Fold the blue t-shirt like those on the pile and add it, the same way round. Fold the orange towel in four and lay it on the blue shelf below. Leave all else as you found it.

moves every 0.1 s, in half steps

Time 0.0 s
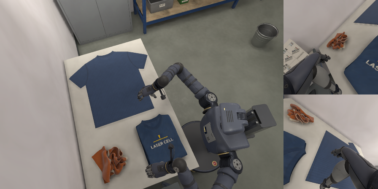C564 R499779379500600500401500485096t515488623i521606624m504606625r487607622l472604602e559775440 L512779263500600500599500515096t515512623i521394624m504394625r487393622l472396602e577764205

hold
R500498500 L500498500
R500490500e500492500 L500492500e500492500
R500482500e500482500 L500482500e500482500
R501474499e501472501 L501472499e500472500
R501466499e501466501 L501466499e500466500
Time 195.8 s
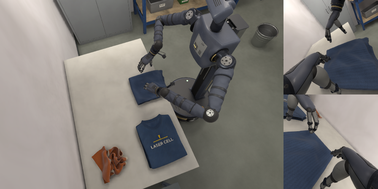C564 R497796457487599490423484439096t515490624i521602625m504603625r487604622l472601604e531763556 L509796403489599512567517427096t515509624i521398625m504397625r487396622l472399604e591736332

R498496510496492507500 L504494499506478506500
R498496510496492507500 L504496499506478506500e520500492
R498496510496492504500 L504496499506476506500
R498496507496492504500t500499500r500501500 L503496497504476504500r500499500
R498496507494492506500 L503496500504478504500
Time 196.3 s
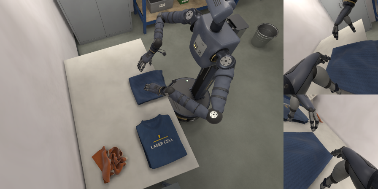C564 R497795459483597484429477434096t515490624i521602625m504604625r487605622l472603603e533760562 L510795403481597513580523444096t515510624i521398625m504396625r487395622l472397603e596738330

R498496507494494506500 L504498502504480504500
R500496508496494504500 L503498500504480507500
R500496508496494504500i500502499m500501500 L503496500504480507500i500498499
R500496508494494506500 L504496502503480506500
R500498508494492506500 L504498502503480506500
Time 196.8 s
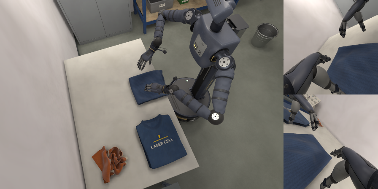C564 R496794461479595478434470431096t515490624i521600626m504605625r487605622l472603603e536757567 L511794403473595512587530462096t515510624i521400626m504396625r487395622l472397603e601745331

R500498508496494504500 L504498504501480507500
R498498507496494504500l500501500 L504496504501482507500t500501500m500499500r500499500l500499500
R498498507494494506500 L504496504501482507500
R498498507494494506500 L504498504501482507500
R501498507496494504500 L504498507501482507500
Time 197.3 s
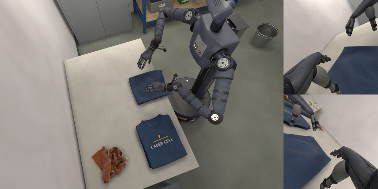C564 R496793462477593473440464429096t515490624i521600626m504605625r487605622l473602604e539754572 L511793404465593508591536478096t515511623i521400626m504395626r487394622l473398604e604753334

R500496508494494503500t500499500i500505499m500501500r500501500 L503498506501480507500i500495499
R498496510491492505500 L505498509501476510500
R500496511488492508500i500504499l499502499 L507496513501470513500t500501500i500496499m500499500l499498499e495544527
R501496513488490508500 L510496516501468513500
R501498513488490508500 L508498514500468514500
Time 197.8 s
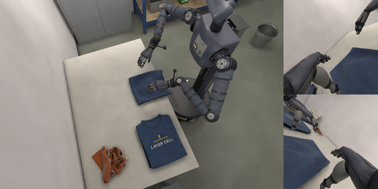C564 R496792465474589462448454428096t515489623i521604625m504605625r487606622l472603603e543751577 L513792407454589499589546502096t515512623i521396625m504394626r487394622l472397603e604765340

R500498511488492508500 L508498514498470513500
R501498510490492507500t500499500r500501500 L507498516498472513500r500499500
R501498510491492505500 L507498516497474511500
R501498510491492505500 L507500516497476511500
R501498510490494507500l500501500 L505500514497478511500
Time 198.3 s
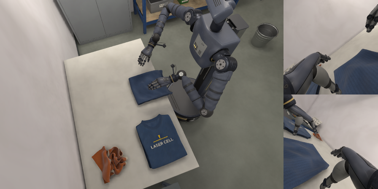C564 R496791467471583452457444429096t515488623i521604625m504605625r487607622l472604603e548749580 L514791410446583485579556523096t515512623i521396625m504394626r487393622l472396603e601778353

R500500508491494505500i500502499m500501500 L505500514496480510500i500498499l500499500
R501500507493494504500 L505500514496482507500e482524539
R500500506493496504500 L503500511497484506500e482518534
L500498506498490504500
R500500500
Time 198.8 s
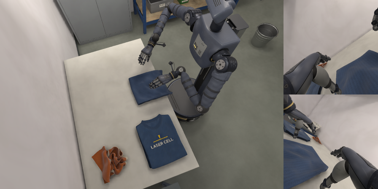C564 R496791469470579446461439431096t515488623i521602625m504606625r487607622l472603603e552751582 L515791413444579475572561532096t515512623i521398625m504394626r487393622l472397603e598784362

hold
hold
hold
hold
B496500500
B486500500
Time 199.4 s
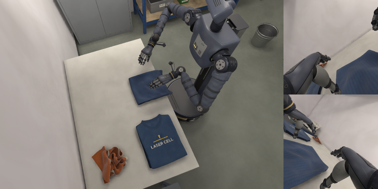C564 R496791469470579446461439431096t515488623i521602625m504606625r487607622l472603603e552751582 L515791413444579475572561532096t515512623i521398625m504394626r487393622l472397603e598784362

B471500500
L508496503 B458500500
B448500499
B444500499
B445500500
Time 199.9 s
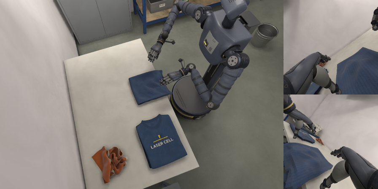C564 R519791476470579446462439431096t515488623i521602625m504606625r487607622l472603603e574750589 L538791420444579475572561532096t515512623i521398625m504394626r487393622l472397603e620784370

B450500500
B459500500
B472500500
Rl500502499 B487500500
hold
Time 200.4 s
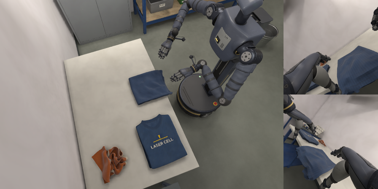C564 R538791483470579446462438431096t515488623i521602625m504606625r487607622l472603603e593751595 L557790427443579475572562532096t515512623i521398625m504394626r487393622l472397603e638784376

hold
hold
hold
hold
hold
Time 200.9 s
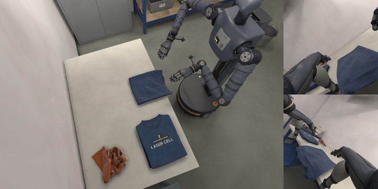C564 R537791482470579446462439431096t515488623i521602625m504606625r487607622l472604602e592751595 L556791426444579475572561532096t515512623i521398625m504394626r487393622l472397603e638784376

hold
hold
hold
R503506503497498503500 L504506504498496504500
R504514507493496504500 L504514507497492506500
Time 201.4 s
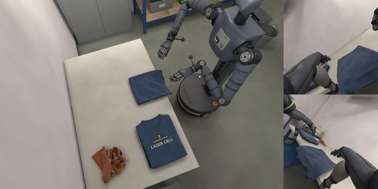C564 R536792482470578446462438431096t515488623i521602625m504606625r487607622l472605602e593751595 L556792426443578474571562533096t515512623i521398625m504394626r487393622l472397603e638785376

R504518510490496504500 L505520509496490507500
R504522513491496505500 L508522512494488511500
R505526511490494507500 L510526513493486513500
R504528513487494507500 L510528513493486513500
R504532513486494505500 L507530513493488513500
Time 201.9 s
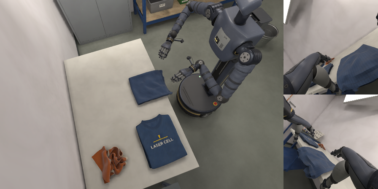C564 R538798485469571437469429436096t515488623i521602625m504606625r487607622l472605602e601759594 L558798429440571463560571536096t515512623i521398625m504394626r487393622l472397603e640790384

R504534510486494505500 L507534513491488514500e512520536
R503536509486494508500 L505538511491488514500e520524542
R504538507483496508500 L507540510491490514500e519520537
R503540506483496508500 L504540507490494515500
R500542503484496507500 L501540507490496515500
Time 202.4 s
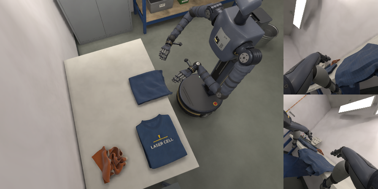C564 R539807487468558425477419447096t515488623i521602625m504606625r487607622l472605602e608770589 L559807432435558451546582535096t515512623i521398625m504394626r487393622l472397603e643795394

R500542500484496507500 L498542507490496512500
R500544500481498507500 L498544507490496512500e506510530
R500544500481498507500 L498542504490498512500e513512534
R499542499484498507500 L501542504490498512500
R499540499484498507500 L501542504490498512500
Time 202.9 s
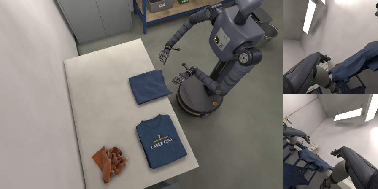C564 R538819487467543416484409460096t515488623i521602625m504606625r487607622l472605602e610782578 L559819433430544444534590527096t515512623i521398625m504394626r487393622l472397603e645798402

R497540497486498505500 L500540503491498511500
R499538496487498504500 L499536501493500510500
R499534496489500505500 L500534503494500508500
R499530496490500504500 L501528501494500508500
R499524496491500503500 L500524500496500507500
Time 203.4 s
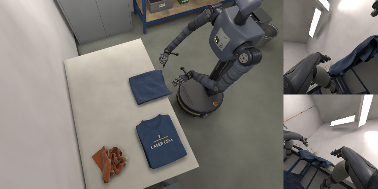C564 R538828486466530411489405472096t515488623i521602625m504606625r487607622l472605602e607789566 L559828434426532441525595520096t515512623i521398625m504394626r487393622l472397603e642798410

L499514499
R499504499499500501500
hold
hold
R496498493 L496500496
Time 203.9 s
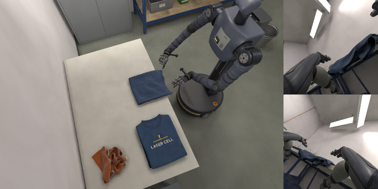C564 R538830485466527410491404475096t515488623i521602625m504606625r487607622l472605602e606790563 L558830433426531440524595520096t515512623i521398625m504394626r487393622l472397603e642798411

R493498487 L489498491
R492498480 L485498487
R489498477 L483498485
R488498473 L481498483
R487496471 L479498481
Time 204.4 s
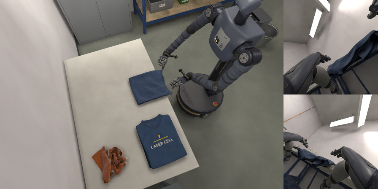C564 R535829480466527410490404474096t515488623i521602625m504606625r487607622l472605602e604791559 L554829430426531440524595520096t515512623i521398625m504394626r487393622l472397603e640798410

R485496470 L479498481
R485496467 L478496480499498499500
R484496466 L475496480
R484498466501500499500 L474498478
R484496466 L475498477
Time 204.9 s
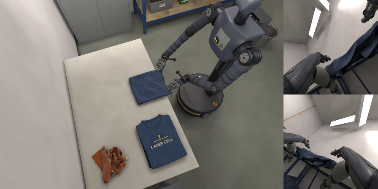C564 R531828471466528410490404474096t515488623i521602625m504606625r487607622l472605602e600793553 L548829424427531440524595519096t515512623i521398625m504394626r487393622l472397603e637797408

R484496468 L476496478
R485496467 L476496478
R485496467 L476498478
R487496469 L476498481
R487498471 L478496482
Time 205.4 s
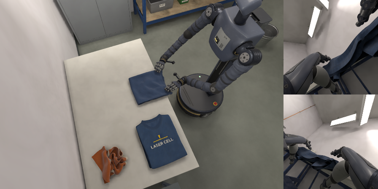C564 R527827462466528410490404474096t515488623i521602625m504606625r487607622l472605602e596793546 L541828418427531440524595519096t515512623i521398625m504394626r487393622l472397603e634795406

R486496474 L482498484
R488496476 L483498485
R489498480 L485498487
R492498483 L489498488
L493500493
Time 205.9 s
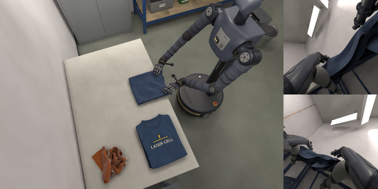C564 R523827456466528410490404474096t515488623i521602625m504606625r487607622l472605602e593793541 L537827415426531440524595519096t515512623i521398625m504394626r487393622l472397603e631794405

R500498497
hold
L501498501
hold
hold
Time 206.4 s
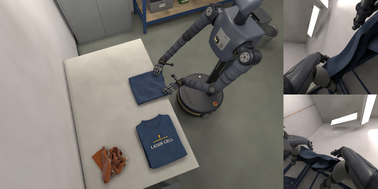C564 R523826455466528410490404474096t515488623i521602625m504606625r487607622l472605602e593793541 L536827414426531440524595519096t515512623i521398625m504394626r487393622l472397603e631794405

hold
R498500504494502503500 L500500503496506507500
R498498507489504505500i500503499m500499500r500499500 L500498506490510515500r500501500
R498498507486504505500 L498498504488512517500
R498500504486502505500t500501500i500502499m499500500l500499501 L498500504490510515500t500499500i500497499m500501500r500501500l500499499
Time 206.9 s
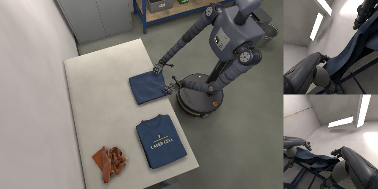C564 R523826457463519409493402482096t515488623i521603625m504606625r487606622l472604602e593794537 L536827415420519443516598511096t515512623i521398625m504394626r487394622l472397603e630794406

R500502503489502505500i500502499m500499500 L498500504490510515500
R501500504490502504500t500502501i500502500m500501500r500499500 L498500504491508514500t501498501i501500500m500502500r500502500l500499500
R501498504491502503500t500501500m500499500 L500500503493506510500t501500501i500498500m500501500r500501500
R500500503493502504500t500501501i500502500m500498500r500498500l500499501 L501500501494506508500t500499501i500499500m500501500r500501500
R500500503494500503500 L500500500497504506500m500501500
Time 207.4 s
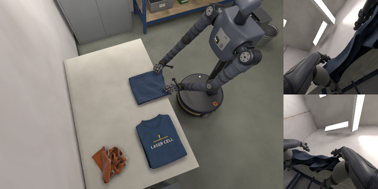C564 R523826458461510409496400491096t515490624i521604625m504604625r487604622l472603603e590793531 L536826416415506448506600503096t515510623i521397625m504396625r487396622l472397603e626793411

R500498500496500501500t500502501i500498501m500497500r500497500 L500498500498502504500t500497501i500501500m500503500r500502500l500501501
R501498501l500499500 L501498501t500494502i500503501m500501500r500506500l500505503
R501498501t500504501i500498500m500497500r500497500l500498501 L504496502t500496501i500504500m500503500r500502500l500501500
R503496503499500501500i501500500m500499500r500497500 L504496502t500495501i500503501m500501500r500505500l500504502
R504494502t500512502i500496501m500497500r500496500l500499501 L506494500t500487502i500507501m500504500
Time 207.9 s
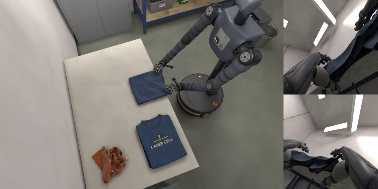C564 R523825458461507408497400493091t515495625i521601626m504601625r487600622l473598606e590793530 L536825416414505448504600503088t515503625i521401626m504399625r487402622l472403606e626793411

R504494502t500503500i500496500m500495500r500496500 L507494502t500499499i500503499m500505500
R503494503t500501499r500495500l500497501 L507494502t500502499i500501499r500504500l500502501
R504494502t500499499i500498499m500495500r500496500 L507492502t500504498i500500499m500505500
R504494502t500502499i500497499m500495500r500495500l500499500 L507492502t500499499i500504500m500505500r500504500l500504501
R504494502t500504500i500496500m500495500r500496500l500497501 L506494503t500497500m500505500r500504500l500503501
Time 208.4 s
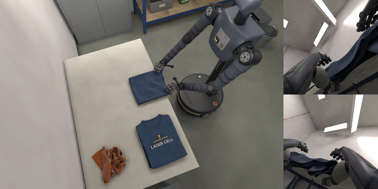C564 R524823459461508408497400493078t515500624i521594625m504593625r487592622l473595607e592794533 L538823417414505448504600503078t515500624i521408626m504407625r488407622l472407608e628793407

R503494500t500504500i500495500m500495500r500495500l500495502 L506494503t500495500i500504500m500505500r500504500l500504501
R504494502t500505500i500495500m500495500r500496500 L504494502500498497500t500495500i500504500m500505500r500504500
R504494502500498500500i500495500m500495500r500495500l500494502 L504494502i500504500m500505500r500504500l500505501
R504494502t500504500i500495500m500495500r500496500l500496501 L506492503501498499500t500496500i500504500m500505500r500505500
R503494500501498499500t500504500i500495500m500495500r500495500l500495500 L504492502503496497500t500496500i500504500m500505500r500505500l500505501
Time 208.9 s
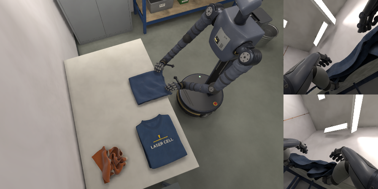C564 R525822459462508408497400493064t515506624i521586625m504585625r487585622l473587609e594794535 L539822418415507447506600504064t515494625i521414626m504415625r488414622l472413609e630793405

R501494501t500504500i500495500m500495500r500496500 L503492500503496497500t500496500i500504500m500504500r500505500
R501494501501498499500t500504500i500495500m500495500r500495500l500496500 L503494500501498499500t500496500i500504500m500505500r500505500l500505500
R501494501503498500500t500504500i500495500m500495500r500496500l500496500 L500494500500498497500t500496500i500504500m500504500r500505500
R500494500t500504500i500496500m500497500r500497500l500497500 L499492501502496496500t500496500i500505500r500503500
R500496500501500499500t500504500 Lt500496500
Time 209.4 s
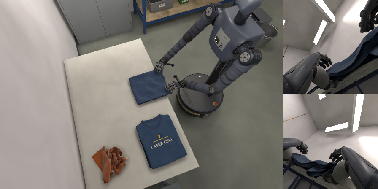C564 R525820459463510408497400491051t515512624i521579625m504578625r488579622l473580609e595794538 L540820418418511445509599506052t515488624i521421626m504421625r488421622l472419609e631794403

Rt500504500i500498500m500498500r500494500l500495500 Lt500498500i500501500m500501500r500502500l500502500
R500500500t500510499i500494499m500496499r500493500l500494500 Lt500491499i500504499m500504499r500506500l500506500
Rt500501500i501500500m500501500r500501500l500502500 Lt500497500i500501500m500501500r500499500l500499500
Ri500502500m500502500 Lt500495500i500503500m500502500r500505500l500505500
Rl500504500 Lt499502500i500499500m500498500r500497500l500497500
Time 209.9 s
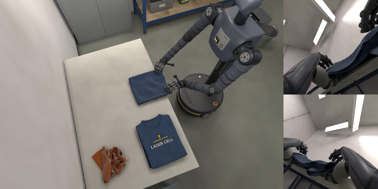C564 R525820459463510408496401491046t515516624i521577625m504578625r487578622l472580609e595794539 L540820418418511444509599506043t515482624i521424625m504424625r488425622l472423609e631794403

hold
Lt500502500i500498500
hold
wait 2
R501498501t500501500m500499500l500499500 L507498499500502500500m500501500
R503494503t500502500m499500500r500497500l500497500 L513498496501504501500t500499500m499500500r500502500l500502500
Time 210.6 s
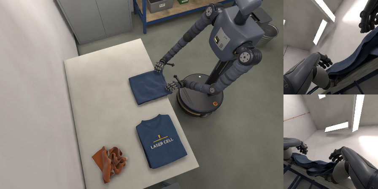C564 R526820459463510408496401491047t515515624i521578625m504578625r487578622l472580609e595794539 L540820418417511445509599506048t515485624i521422625m504422625r488422622l472420609e632794402

R504494504t500501500i500499500m500499500r500499500l500499500 L514496495t500494500i500502500m500501500r500505500l500505500
R503494503i500500501m500500501r500498500l500498500 L511494497t500498500m500502500r500501500l500501500
R501494501t500505499i500498500m500499500r500496500l500496500 L510492499t500495500i500503500r500504500l500504500e502496484
R501494501t500502500m500498500r500499500l500499500 L509492497t500501500i500501500m500502500r500499500l500499500
R503494503t500505499i500497499m500498499r500496500l500496500 L506492497t500501500
